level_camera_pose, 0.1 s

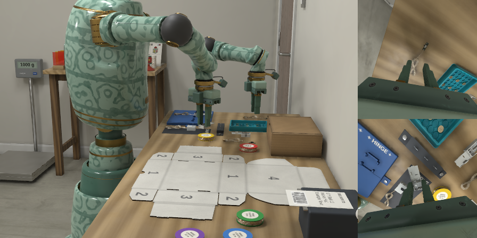R 88 397 1566, 0 100 0, 74 0 -67, 22. L 303 396 1762, 0 100 -1, 14 -1 -99, 30. Base. Camera 1252, 0 24 97, 100 0 0
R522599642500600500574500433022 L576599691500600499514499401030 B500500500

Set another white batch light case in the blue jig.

R522591650500600500565500424014
